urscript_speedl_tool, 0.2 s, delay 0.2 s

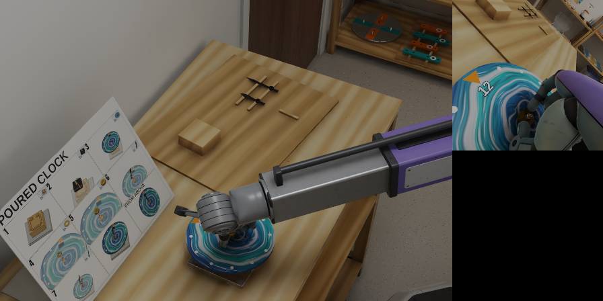R 19 1298 1045, 0 100 0, 42 0 91, 3, tips 19 30 105, 18 63 104, 6 33 74, -8 29 68, -17 31 59. Base. Camera 1369, 0 70 71, 100 -1 0

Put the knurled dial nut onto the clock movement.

speedl(in_tool([0.001, 0.003, -0.002, 0.00, 0.00, -2.05]), a=5)
rq_move(236)
set_thumb([0.000, 0.000, 0.000])
set_index([0.003, 0.001, 0.006])
set_middle([0.000, 0.005, 0.011])
set_ring([-0.003, 0.000, 0.013])
set_little([-0.005, 0.000, 0.009])
set_base([0.000, 0.000, 0.00])
